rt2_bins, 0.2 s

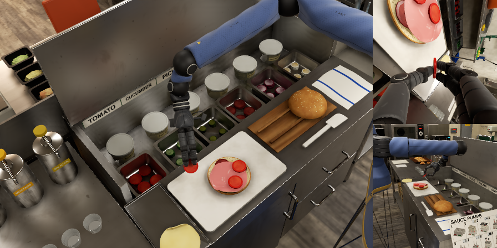R 747 8 226, -39 65 -65, -34 56 76, 3, tips 0 -14 177, 15 12 178, -15 12 179. Base. Camera 379 702 1369, 30 -57 -77, -92 -39 -7

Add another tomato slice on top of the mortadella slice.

0 92 120 127 132 130 132 254 128 128 128 128 128 128 128 128 128 128 128 128
